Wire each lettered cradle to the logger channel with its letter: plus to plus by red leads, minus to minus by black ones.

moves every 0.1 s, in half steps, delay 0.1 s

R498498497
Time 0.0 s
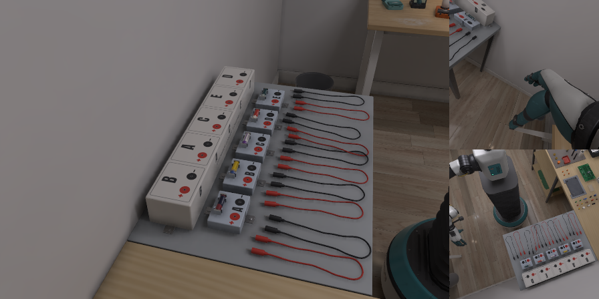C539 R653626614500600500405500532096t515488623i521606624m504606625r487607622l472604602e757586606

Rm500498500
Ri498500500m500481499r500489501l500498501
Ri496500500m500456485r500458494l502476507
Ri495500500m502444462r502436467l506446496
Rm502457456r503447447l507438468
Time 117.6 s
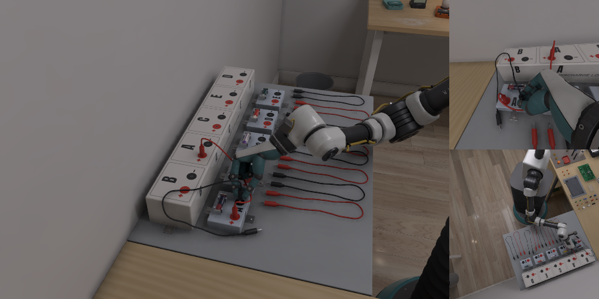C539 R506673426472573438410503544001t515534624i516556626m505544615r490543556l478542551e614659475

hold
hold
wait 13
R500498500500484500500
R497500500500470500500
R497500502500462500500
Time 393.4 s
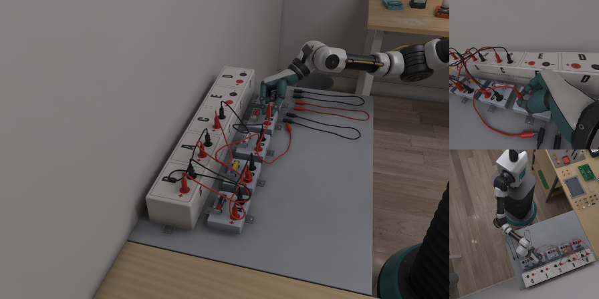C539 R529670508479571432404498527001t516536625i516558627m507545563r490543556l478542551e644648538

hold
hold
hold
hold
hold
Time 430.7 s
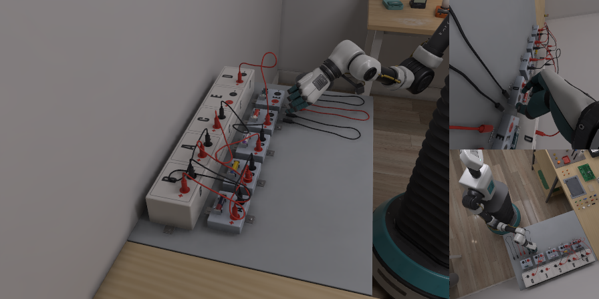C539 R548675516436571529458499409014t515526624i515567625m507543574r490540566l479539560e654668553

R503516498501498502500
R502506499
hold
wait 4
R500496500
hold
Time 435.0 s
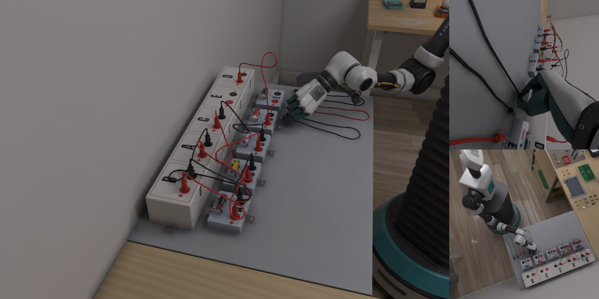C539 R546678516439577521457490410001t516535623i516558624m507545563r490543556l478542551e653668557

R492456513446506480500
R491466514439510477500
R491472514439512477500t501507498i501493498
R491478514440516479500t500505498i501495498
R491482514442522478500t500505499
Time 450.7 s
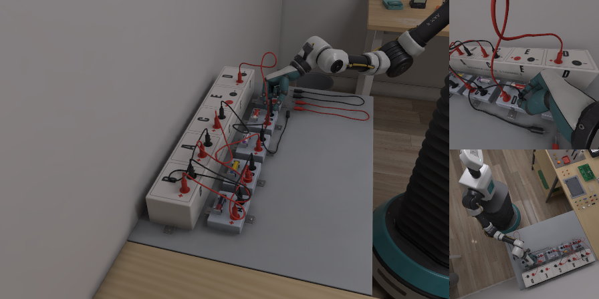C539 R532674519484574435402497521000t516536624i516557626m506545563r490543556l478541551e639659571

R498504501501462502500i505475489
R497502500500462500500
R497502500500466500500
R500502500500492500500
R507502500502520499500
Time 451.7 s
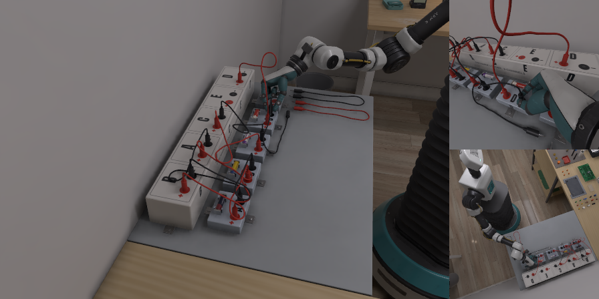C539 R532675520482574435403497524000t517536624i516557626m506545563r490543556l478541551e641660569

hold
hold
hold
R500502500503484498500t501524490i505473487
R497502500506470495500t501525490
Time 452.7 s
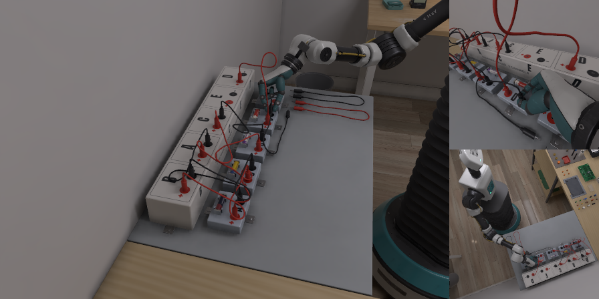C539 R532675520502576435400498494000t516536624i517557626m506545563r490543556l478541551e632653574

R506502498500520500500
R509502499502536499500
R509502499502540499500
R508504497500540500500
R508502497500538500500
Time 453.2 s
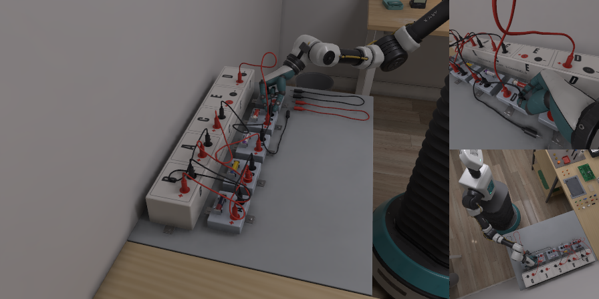C539 R532675520488576436401499517000t516536624i517557626m506545563r490543556l478541551e639658570

R506502498500524500500
hold
hold
R503502500502502499500
hold
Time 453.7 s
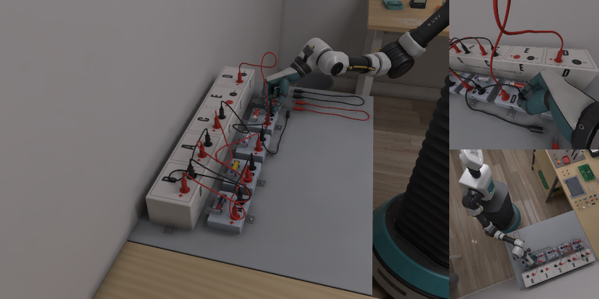C539 R532675520479576438405499531000t516536624i517557626m506545563r490543556l478541551e641660567

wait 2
Rt500513496i502485495
R503500500t501500500i500499500
Rt500498500i500502500
R502498499t500496500i500504500
R502494499t499493500i499508499m500500502r500499502l500499501
R502484499t498492500i498508499m500497504r500500504l501498505
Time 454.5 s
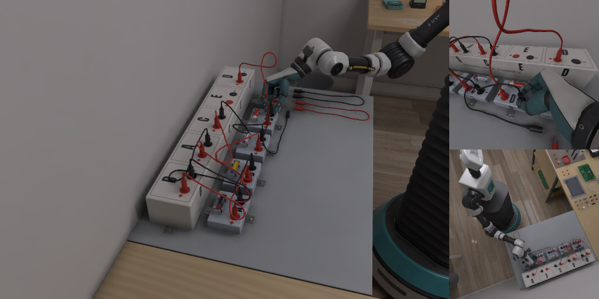C539 R532675520479576439405499531007t517531624i517562626m506545563r490543556l478541551e641660567

R503470498t498496500i498504499m500500505r500499504l500499504
R503460498m500498506r500498506l500499503
R503468498t500501500i500499500m500500507r500498505l500499504
Rt500501500m500500506r500499504l501499504
Rl501500504
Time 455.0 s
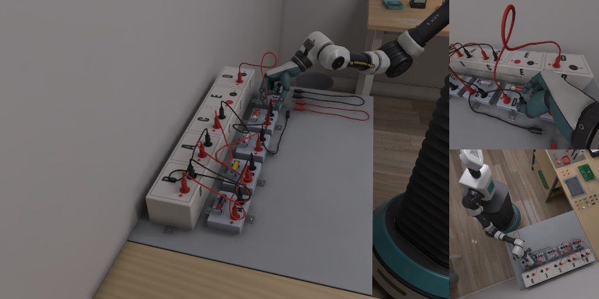C539 R532670519479576439405499531012t515527624i515566625m506543571r490540564l478539557e639659567

Rr500500502
Rm500500501
Rt500505500i500496500m500500501
R502498499
Ri500496500
R503498500t500504500i500495500
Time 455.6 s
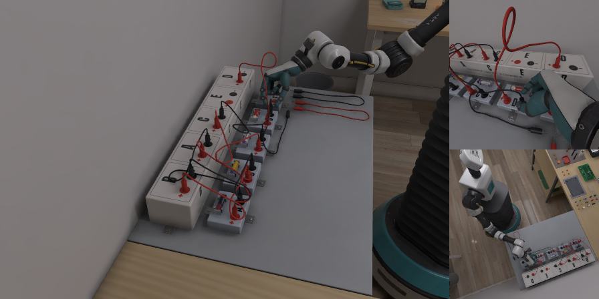C539 R532670519479576439405499531006t515532624i515562625m506543574r490540566l479539560e639659567

Rt500504500
Rt500504500i501495500
Rt500504500i501495500
Rt500505500i501495500
R502498499t499500500
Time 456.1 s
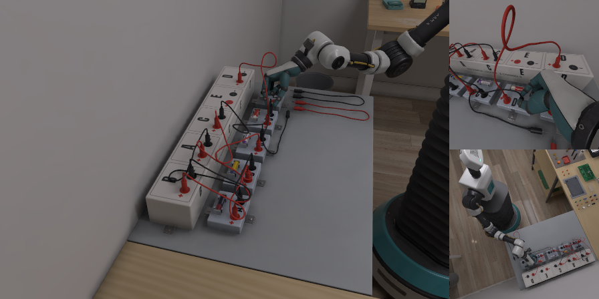C539 R532670519479576439405499531000t515536625i516557626m506543574r490540566l479539560e639659567

R502504499t500507497i501493497m500500499r500500499l500500499
R502510499500496500500m500500497r500500497l500500498
R503514500500488500500t500510497i501492497l500500497
R501518502500482500500m500500497r500500497
R501522502502476499500
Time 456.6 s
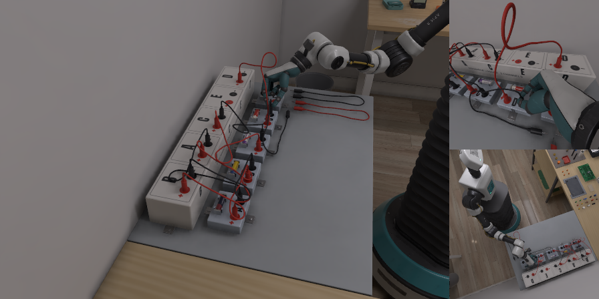C539 R532671519482576437403498524000t517537624i517555625m506543571r490540563l479539557e638658569

R502524503502490499500
R506524501502516496500
R508524497502528496500
R508518497
hold
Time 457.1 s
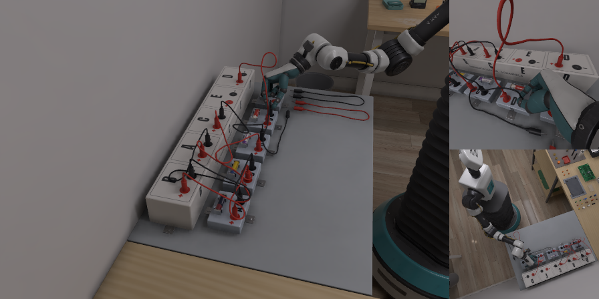C539 R532672520478576438405497530000t517538624i517555625m506543570r490540562l479539557e640660567

hold
R502506499
R503496500t498504499i500497499m500500501r500500501l500500501
R506494508t498496500i499505500m500500502r500500502l500500502
R508490519t499490500i499511500m500499503r500501503
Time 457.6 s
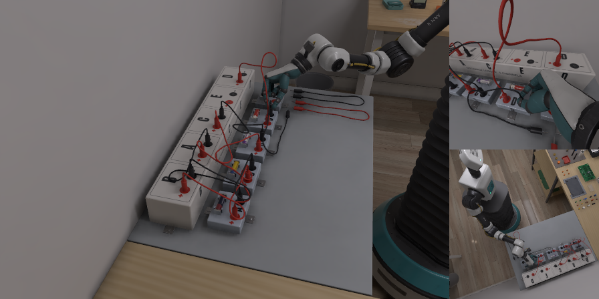C539 R532672520479576439405498531000t516537625i516556625m506543571r490540563l478539557e640659568

R515484534t499489500i499512500m500500502r500500502l500500502
R518472546t499492500i499508500m500500502r500500502
R522460551
R519450548
R513462528500500500500
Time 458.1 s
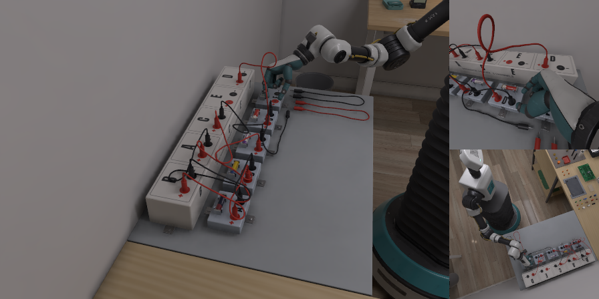C539 R536666530479576439405498531013t515527624i515567625m507543574r490540566l478539559e641656584

R507482510
hold
hold
hold
hold
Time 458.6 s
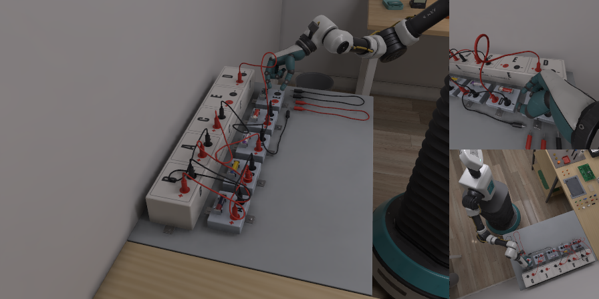C539 R537663533479576439405499531013t515527624i515567625m507543574r490540566l478539559e641655586

R506498495513504501500
R510498490526508499500
R513496483542512497500
R515496479554514493500
R515498477559510487500
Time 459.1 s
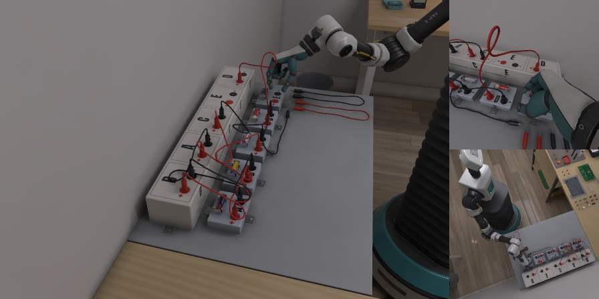C539 R539664531478592468408491537013t515527624i515567625m507543574r490540566l478539559e639659568

R515500477560506484500
R515500479562502480500
R515502479560500477500
R514502478559496475500
R514508478559494475500
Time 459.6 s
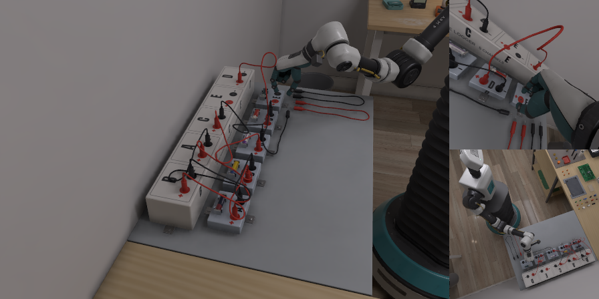C539 R543665528495599515406490533013t515527624i515567625m507543574r490540566l478539559e636654539

R513512481559492475500
R513518481557490476500
R513526481557486476500
R513536483554486479500
R512540489538490485500
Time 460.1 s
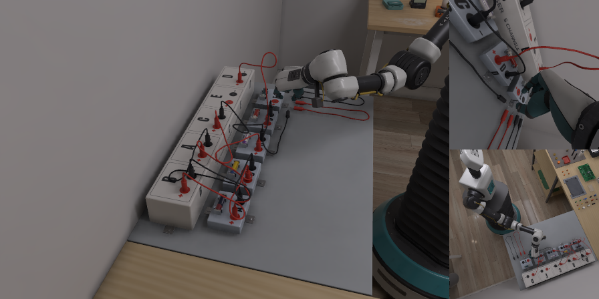C539 R546672524511576565402499519013t515527624i515567625m507543574r490540566l478539559e635646525

R507540493523494491500
R503530498
R503518500
hold
hold
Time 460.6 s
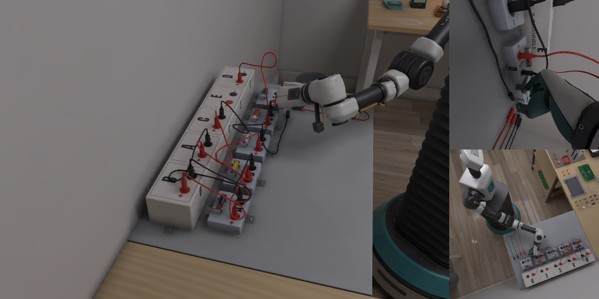C539 R547678524512571569402500517013t515527624i515567625m507543574r490540566l478539559e635646523

hold
hold
R504508482t500504499i500497499
R504520465501502502500t501514497i501488497m500500498r500500498l501500499
R504522465t500505499i500497499m499500500r499500500l501500500
R504518478t501513497i502489497m500500498r500500498l501500499
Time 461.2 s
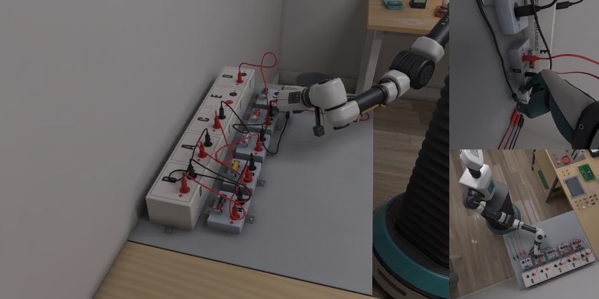C539 R547681519513571570402499518001t515535623i516559623m506543573r490540565l479539559e634643520

R501516492500500500500t499495502i499504502m500500501r500500501l500500501
R502514499t501505499i501495499m500500499r500500499l500500499
R503508500t500494502i499507502m500500502r500500501l500500501
Rt500495501i499505502r500500501
Rt500492501i499507502
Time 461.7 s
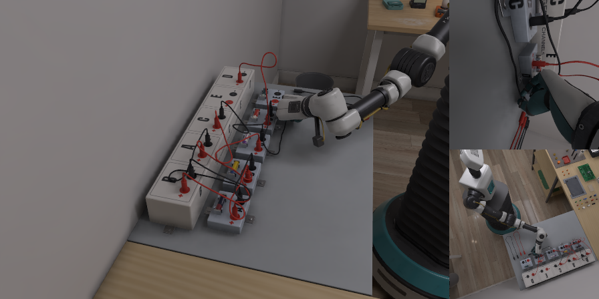C539 R547685518513570570402499518000t515536623i516559624m506543573r490540565l479539559e634641519

Rt500493501i499507502
Ri499506501
hold
Rt500505501i500497501
Rt501505500
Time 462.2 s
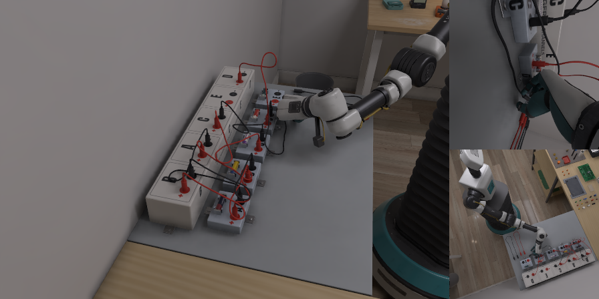C539 R547684518512571570402499518010t514529624i515563625m506543575r490540566l479539560e634641519

Rt501506500i501495500
Rt501507499i501492499
Ri501491499
Rt500505500
Rt500503500i501492499
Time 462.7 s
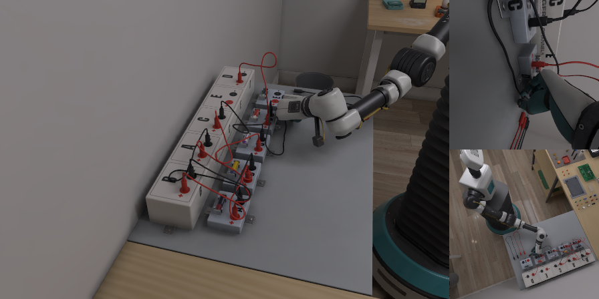C539 R546684518512571570402499518000t515538624i516557626m506543575r490540566l479539560e634641519

Rt500503500i501492498
R510502497t500504500i501492498
R518502494t500504500i501493498
R523500488t500505500
R527500486t500506500i501494498
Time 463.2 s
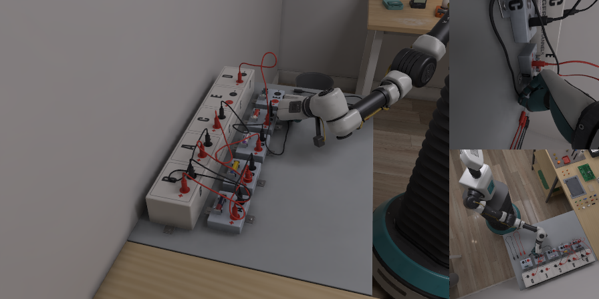C539 R548684517512571570402499518000t515541625i516553626m506543575r490540566l479539560e635643519

R527500486
R525500487t500505498
R525500487t501512496i502486496m500500497r500500498l500500498
R527498486t502517494i504481493r500500497
R522498489t502517494i504480492m500500497l501500497
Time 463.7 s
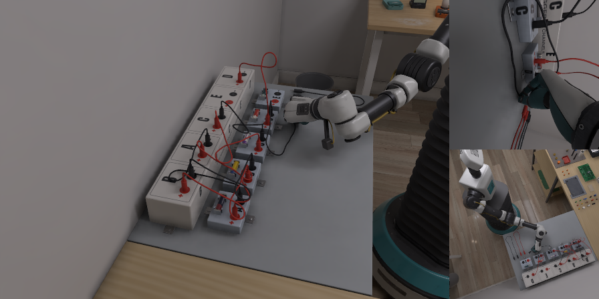C539 R553684514512571570402499518000t515543625i516554626m506543573r490540565l479539559e640646517

R514498495m500500497r500500497l501501497
Rm500500497r500500497
Rm500500497r500500497l500500498
Rm500500497r500500497l500500498
Rm500500497l500500498
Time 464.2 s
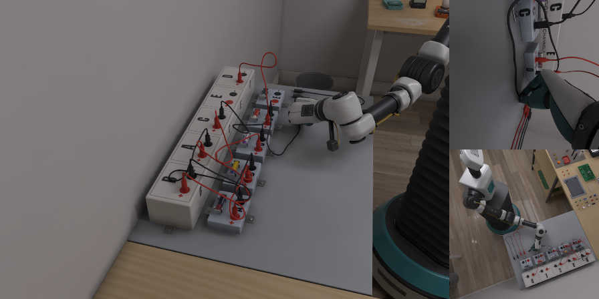C539 R555684513512571570402499518000t514543625i516552626m506543569r490540561l479540555e640646517

Rr500500498
Rt502511496i502488495m500500501r499500500l501500500
Rt501496499i500502499m500500505r500500502l500500502
Rt501486499i499512499m500500506r500501505l500499506
Rt501485499i499514499m500500506l500499505
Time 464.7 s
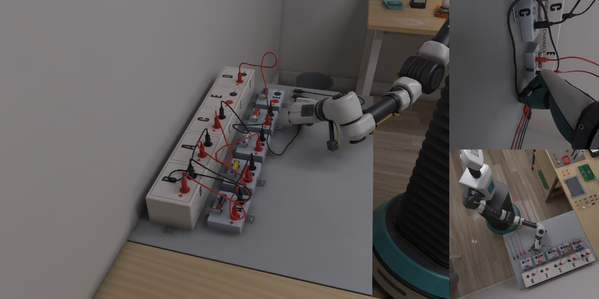C539 R555684513513570570402500518000t515540625i516555625m506543571r490540561l479540556e641646517

Ri498515500m500500502r500500504
Rt500492500m500500502l500500502
Rt500495500i499504500r500500502
Ri500499500
R503492500t501497500
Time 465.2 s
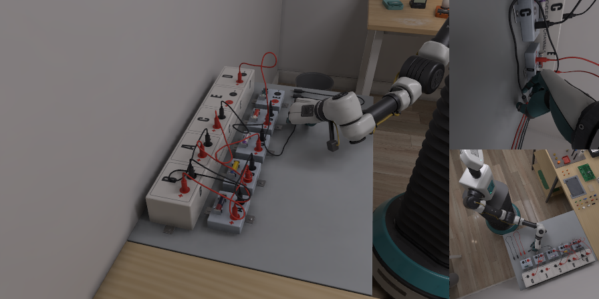C539 R555684513513571570402500518015t515526624i515569625m507543574r490541566l478539560e641646517

R503486500t501500500
R499476513t500501500
R499468526t500502500i500499500
R496468535
R495474533
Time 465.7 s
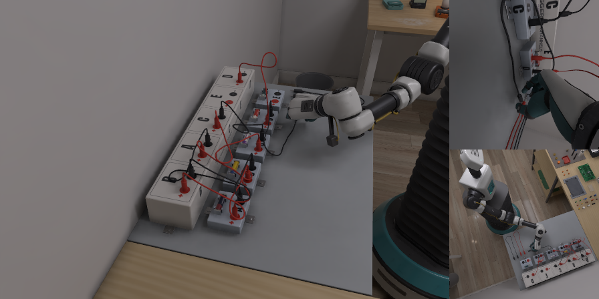C539 R554679517513571570402500518014t515527624i515567625m507543574r490541566l478539560e641648520

R498484521
hold
hold
hold
hold
R501508504500504500500
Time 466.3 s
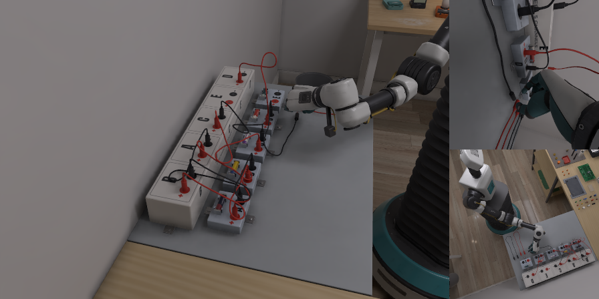C539 R554678520513571570402500518013t515527624i515567625m507543574r490541566l478539560e641649521

R500518510500508500500
R500522510
R501520504500504500500
R503518500
R503514500
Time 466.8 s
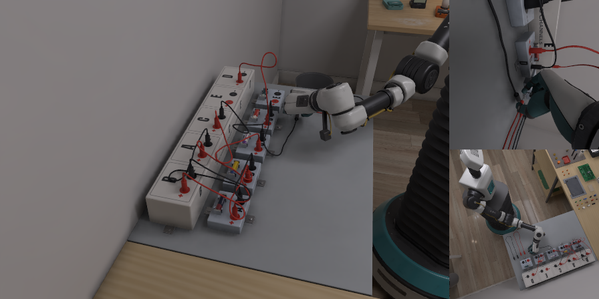C539 R553684521516570569403500523013t515527624i515567625m507543574r490541566l478539560e639648522

R503508500
hold
Rt501503500i501497500l500500499
Rt501508498i501492498m500500497r500500498l501500498
Rt502514497i502487497r500500497l501500497
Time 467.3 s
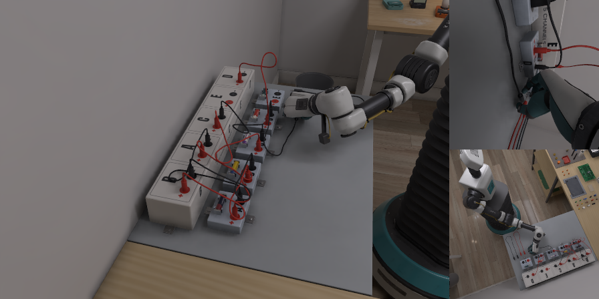C539 R553685522516571569403500523010t514529624i515566625m507543574r490541565l479539559e639648522

R504502499t502515496i502485496m500500497
R504502499i502489497m500500497r500500497l501500497
Rt501509497i502489496m500500497r500500497
Rt501509497i502488496m500500497l500500498
Rm500500497r499500497l500500498
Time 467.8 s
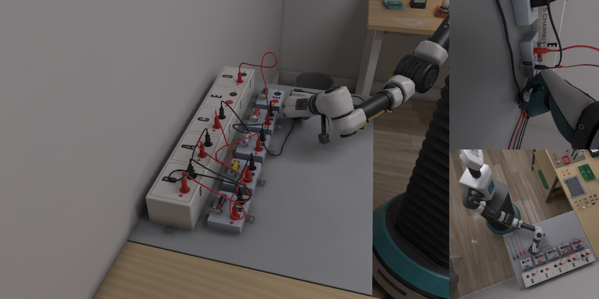C539 R553685522516571569403499523000t515537622i516559624m507543568r491540561l479539555e639648522

Rt502510497m500500497l500500498
Ri502488496m500500497r500501497l500501498
Rm500500497l500501498
hold
Rt501511497i502487496m500501498r499501498l500501499
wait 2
Rt502512496i502486495r500501499l500501499
hold
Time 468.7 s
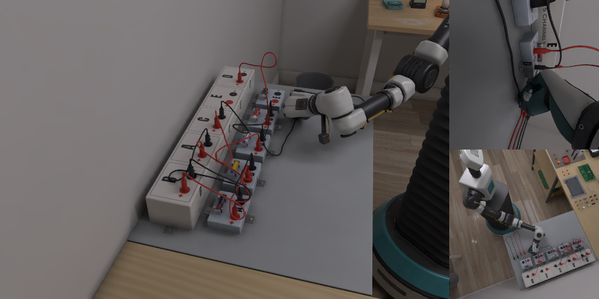C539 R553685521516571569403499523000t515537623i516559624m507544563r490543556l478542551e639648522

hold
R506494501
R506484501
R501462504496500501500t502510497i502489496
R496440508491500504500t501505499i501494499m500501500r500501500
R488422518483500507500t501503499i501496499
